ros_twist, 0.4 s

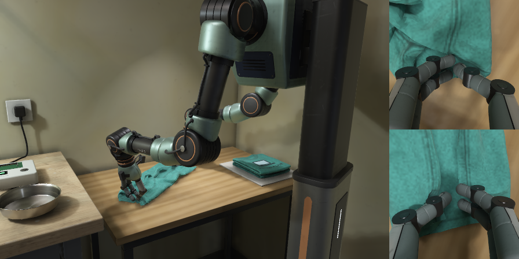R 571 -111 20, 15 36 -92, 98 9 19, 6, tips 0 -12 145, 12 11 147, -12 12 147. L 450 222 19, 6 -28 -96, -99 -13 -2, 0, tips 0 7 143, 12 -7 145, -12 -9 146. Base. Camera -364 858 520, 63 -74 -24, -76 -65 1

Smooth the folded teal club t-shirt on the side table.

right_twist: {linear: {x: 0.021, y: 0.031, z: 0.000}, angular: {x: 0.07, y: -0.15, z: 0.33}}
right_gripper: {position: 0.007}
right_thumb: {thumb_x: 0.000, thumb_y: 0.000, thumb_z: 0.000}
right_index: {index_x: 0.000, index_y: 0.000, index_z: 0.000}
right_middle: {middle_x: 0.000, middle_y: 0.000, middle_z: 0.000}
left_twist: {linear: {x: -0.117, y: -0.034, z: 0.004}, angular: {x: -0.13, y: 0.14, z: 0.34}}
left_gripper: {position: 0.001}
left_thumb: {thumb_x: 0.000, thumb_y: 0.008, thumb_z: 0.004}
left_index: {index_x: 0.000, index_y: -0.003, index_z: 0.003}
left_middle: {middle_x: 0.000, middle_y: -0.005, middle_z: 0.000}
cmd_vel: {linear: {x: 0.000, y: 0.000}, angular: {z: 0.000}}
